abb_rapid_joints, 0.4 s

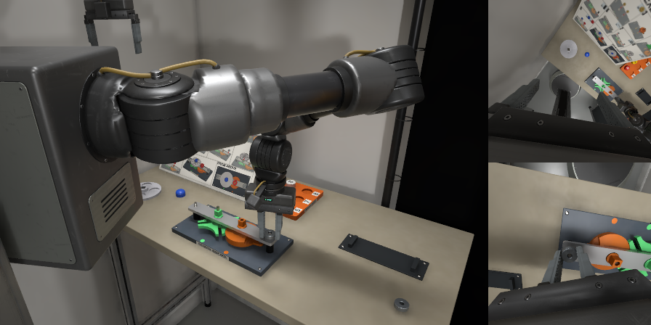R joints 98 62 -125 134 -66 -16 162, 335 -379 69, 0 0 -100, 9 100 0, 27. L joints 140 -6 -126 68 -76 61 155, 538 50 470, 0 0 -100, 0 -100 0, 110. Torso joints 816. Base. Camera -363 -446 586, 89 16 -42, 17 -99 -2
T_ROB_R: MoveAbsJ [97.6,62.0,-125.0,133.8,-66.4,-16.3,162.4], vmax, fine, tool0;
T_ROB_R: g_MoveTo 27.1;
T_ROB_L: MoveAbsJ [140.2,-5.6,-125.6,68.2,-76.0,60.6,154.7], vmax, fine, tool0;
T_ROB_L: g_MoveTo 110.0;
Set_torso [816.1];
Set_base [0.0,0.0,0.0];

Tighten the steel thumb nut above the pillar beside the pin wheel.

T_ROB_R: MoveAbsJ [97.8,62.0,-125.2,134.0,-66.3,-16.4,159.5], vmax, fine, tool0;
T_ROB_R: g_MoveTo 42.1;
